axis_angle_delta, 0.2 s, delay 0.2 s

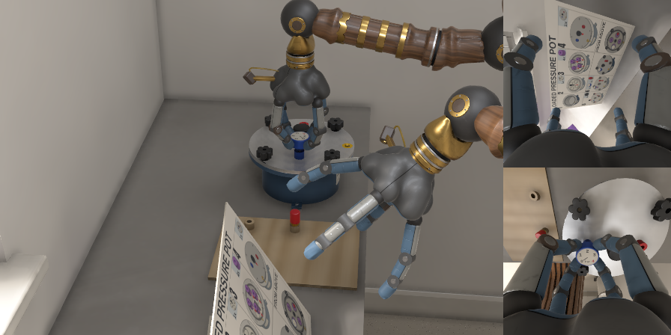R 528 -403 158, 0 0 -100, -86 -51 0, 37, tips 0 -27 178, 29 1 178, 1 29 179, -28 0 178. L 556 150 291, 64 -9 -76, -54 -76 -36, 195, tips 0 110 179, 110 0 179, 0 -110 179, -110 0 179. Base. Camera 810 1203 1078, -9 -85 -52, -99 12 -2

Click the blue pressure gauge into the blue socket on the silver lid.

right position: 0.0 0.0 -1.3; gripper: 2.2; thumb: 0.0 3.4 -2.2; index: -4.5 0.0 -3.2; middle: -0.1 -4.9 -3.6; ring: 4.7 -0.1 -3.4
left position: 0.0 0.1 0.0; rotation: 0.71 -0.71 -0.03 0.1; ring: 0.0 0.0 0.0
base: 0.0 0.0 0.0
